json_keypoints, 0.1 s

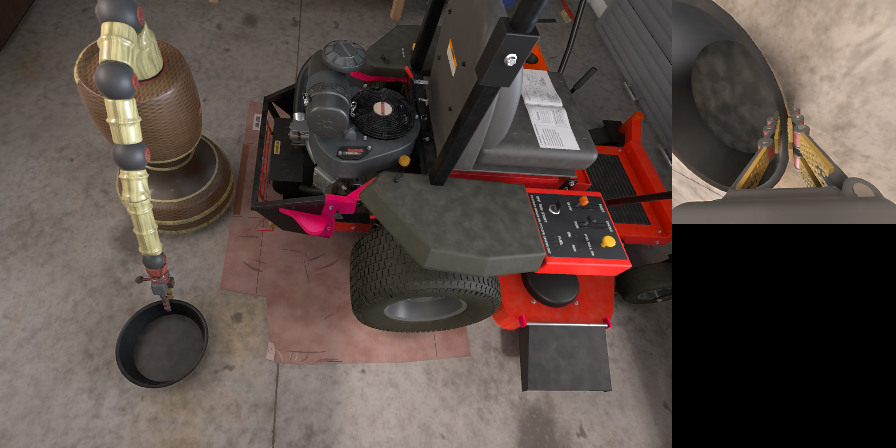R 80 -646 61, 3 -36 -93, -7 93 -36, 6. Camera 613 -1182 1727, 10 51 -86, 99 -1 11
{"arm": {"points": [76.8, -602.2, 172.8, 81.2, -657.7, 65.7, 79.4, -633.7, 56.3]}}

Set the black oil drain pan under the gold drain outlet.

{"arm": {"points": [76.6, -601.4, 195.7, 81.2, -658.3, 89.7, 79.8, -640.0, 81.7]}}
